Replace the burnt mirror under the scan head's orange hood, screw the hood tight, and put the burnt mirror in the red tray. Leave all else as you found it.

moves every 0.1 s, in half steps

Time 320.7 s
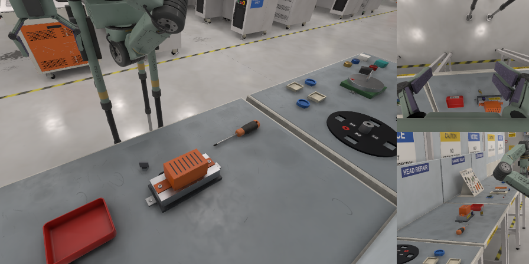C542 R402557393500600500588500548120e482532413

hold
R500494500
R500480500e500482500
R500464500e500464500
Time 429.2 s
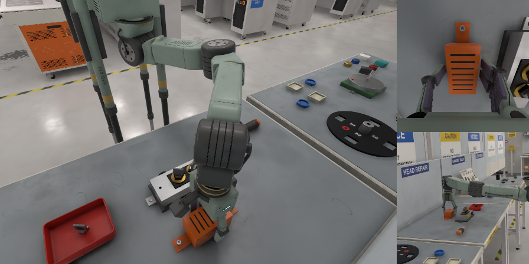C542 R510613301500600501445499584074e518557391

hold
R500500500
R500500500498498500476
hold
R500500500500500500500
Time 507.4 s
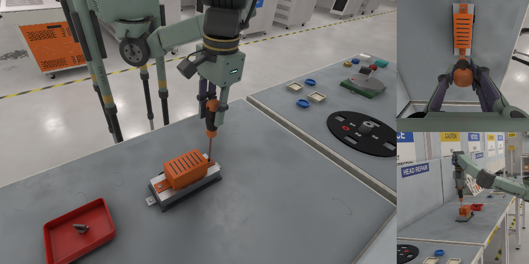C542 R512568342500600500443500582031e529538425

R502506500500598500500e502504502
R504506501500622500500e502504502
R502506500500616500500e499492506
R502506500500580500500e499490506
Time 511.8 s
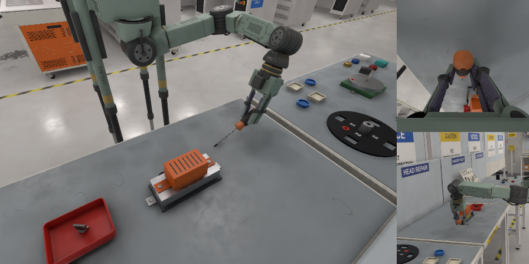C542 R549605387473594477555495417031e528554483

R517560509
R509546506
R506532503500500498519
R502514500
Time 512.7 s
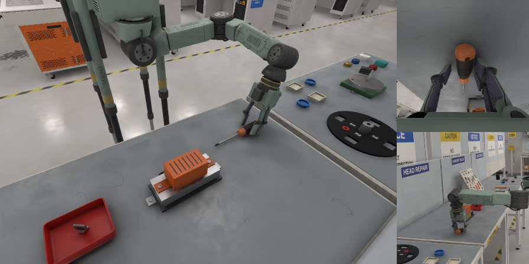C542 R552616389474594477555494416051e528559484

hold
R500470500
R498440502502500500540
R484416511503500496540e488460508
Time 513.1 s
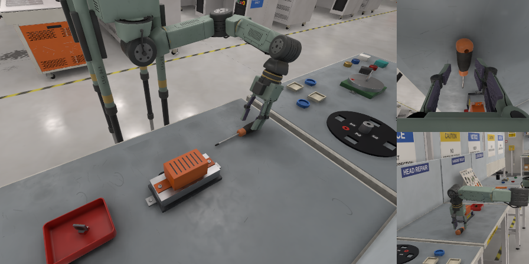C542 R551608389474594477555495416054e528556484

R467410522503500494540
R451406533505500495539
R444408538507500493500
R447422535507500493500
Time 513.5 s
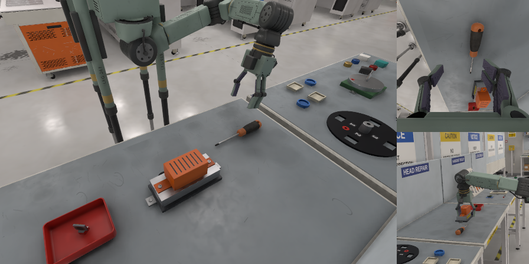C542 R541589395480596481555495416086e522545489

R460442527
R477468516502500500500
R493488507502500500500
hold
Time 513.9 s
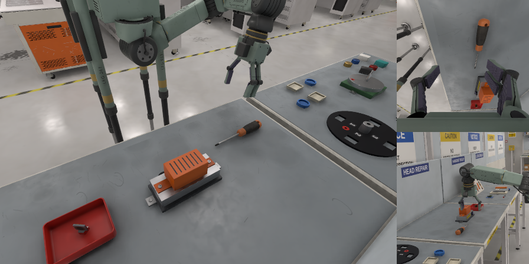C542 R537583398481597483555496416096e518540493

hold
hold
hold
hold
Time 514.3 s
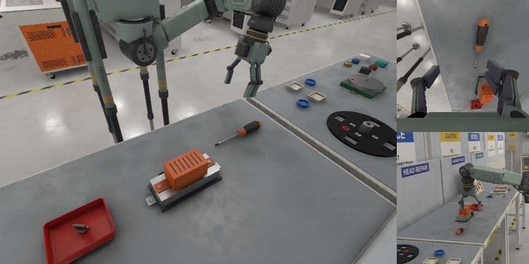C542 R537583398481597483555496416096e518540492

hold
hold
hold
hold
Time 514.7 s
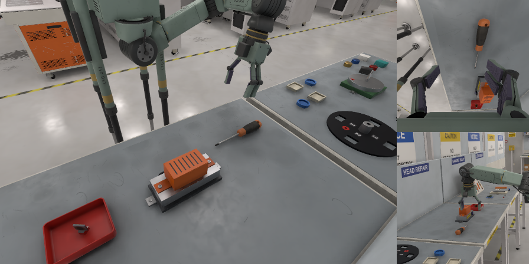C542 R537583398481597483555496416096e518540492

done
